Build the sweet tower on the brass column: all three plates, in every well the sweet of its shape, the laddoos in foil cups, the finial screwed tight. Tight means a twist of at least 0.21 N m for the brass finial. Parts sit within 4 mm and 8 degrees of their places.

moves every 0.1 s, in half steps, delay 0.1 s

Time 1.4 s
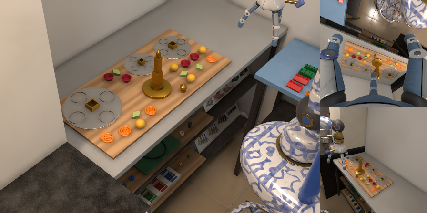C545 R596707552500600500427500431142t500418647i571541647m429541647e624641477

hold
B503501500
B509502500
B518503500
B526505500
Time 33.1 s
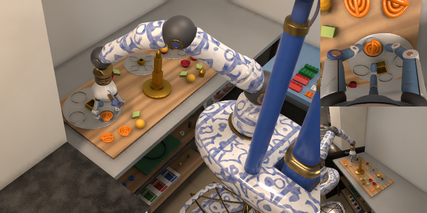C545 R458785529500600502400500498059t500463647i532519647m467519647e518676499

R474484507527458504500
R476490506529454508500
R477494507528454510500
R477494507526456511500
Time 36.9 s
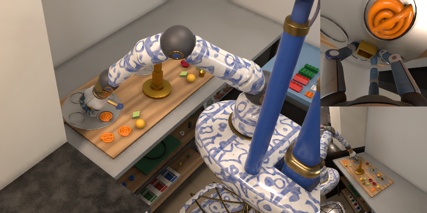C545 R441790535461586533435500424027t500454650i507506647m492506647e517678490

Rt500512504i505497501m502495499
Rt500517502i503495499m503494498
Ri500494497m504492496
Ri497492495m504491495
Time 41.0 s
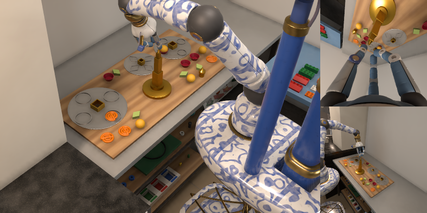C545 R501736569531588537420503560013t500473657i507504647m493504647e534660488

hold
R489496492t500510496i498499499m502499499
R473496482500496500500t500513491i503502499m497502499
R455514469500480500500t500505491i508505499m492505499
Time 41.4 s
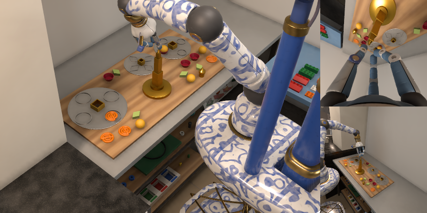C545 R500736569532587537421503561011t500476657i507504647m493504647e534661487

R440534459500464500500t500494494i513508500m487508500e495508473
R435544452500452500500t500486497i516509500m484509500e500506469
R433550453501444502500t500485499i516509501m484509501
R437552456501440502500i511506500
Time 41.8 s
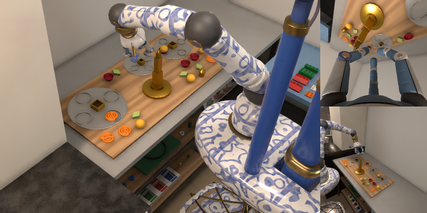C545 R488742561522587544408503540027t500477647i518510647m482510646e532662483

R440550457501438502500
R440550457500438504500
R443550460500440504500
R445550463500440504500
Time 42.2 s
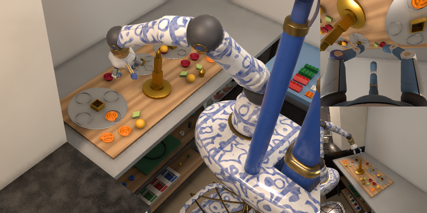C545 R473754552500587550400503495050t500467647i528516647m471516647e533662480

R445552463499440503500
R442554462499438503500
R440556461500440504500
R442558462500444504500
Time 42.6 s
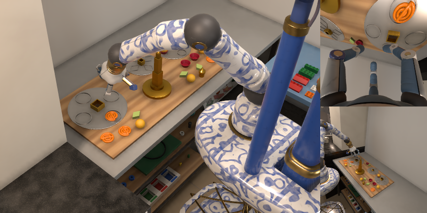C545 R460766543477586545412502452050t500467647i529516647m471517647e531663482

R446556465499448503500
R458548475497462504500
R474534484497478504500
R487518493499490503500
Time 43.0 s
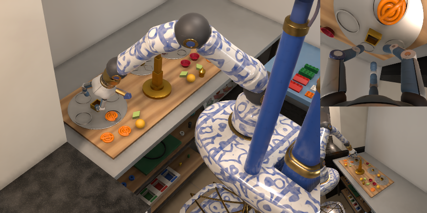C545 R448778535462586534435501424050t500467647i529516647m471517647e526668489

hold
hold
hold
hold
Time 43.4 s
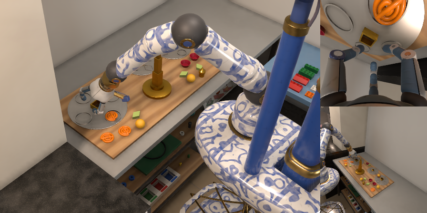C545 R446780534460586532438500421050t500467647i529516647m471517647e524669491

hold
Rt500477499i491495502m509495502
Rt500473499
Rt500477499i491495502m509495502
Ri490494501m511494500
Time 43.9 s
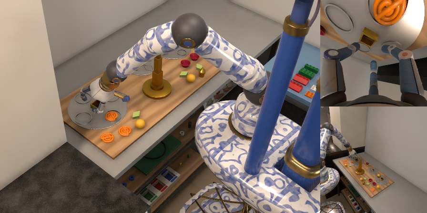C545 R447780534460586532438500421054t500450647i524514648m476514649e524669491

Ri488494499m512493498
Ri487493497m512493497
hold
hold
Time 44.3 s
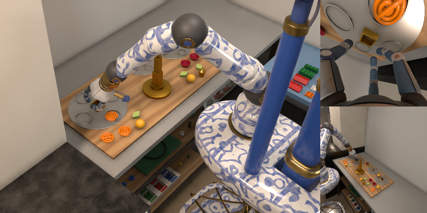C545 R446780534460586532438500421042t500440646i512507648m488507648e524669491

hold
R498516501500498500500m501499500
R496532502
R496538502
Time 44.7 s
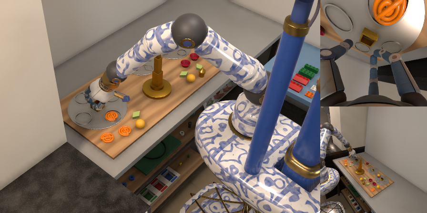C545 R446781534459586532439500421036t500440646i507504646m492504647e524670491

R500534500
R502528499
R503520501
R500510500
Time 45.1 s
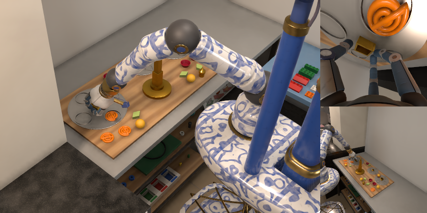C545 R446789535459586531439500421035t500440646i507504646m492504647e520674491

hold
Ri501500501
hold
Rt500515501i501501502
Rt500525502i502502502
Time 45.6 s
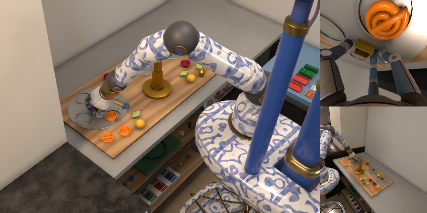C545 R446790534459586531439500421035t500440646i506503646m492504647e519675491

Rt500516505
Rt500511505i504502501
Rt500511505i505499501m502497499
Rt500513503i504497499m504495497
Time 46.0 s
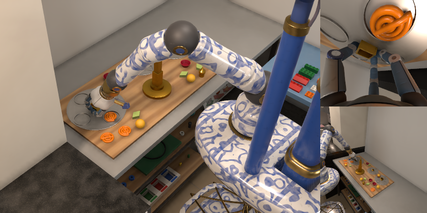C545 R446790535459586532439500421028t500454651i507506648m492506648e519675491

Rt500517501i502495498m504494496
Ri499492497m505492495
Ri496491496m505490495
hold
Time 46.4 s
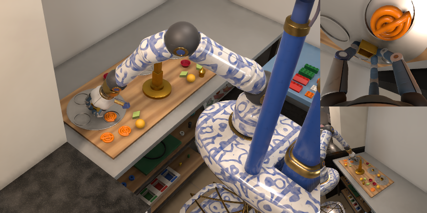C545 R447789535460586533439502421028t500455655i510506647m493506647e519675489

hold
R496498502
R498488501
R498480501496498502500
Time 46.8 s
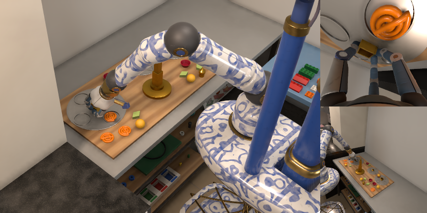C545 R446789535460586533439502421027t500455655i510505647m494505646e519675489

R500474500t500517499i495498499m498497500
R500482500t500517500i492496499m497496501
R500490500i489494497m496494501
Rt500515500i489489495m498489499
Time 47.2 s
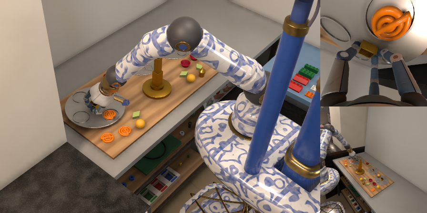C545 R446786535460586531439500421028t500457655i509508648m492508647e521672492

Rt500515500i490484492m501485497
R502494499t500516500i493481491m505482494
R502478499
R505456502500502500500
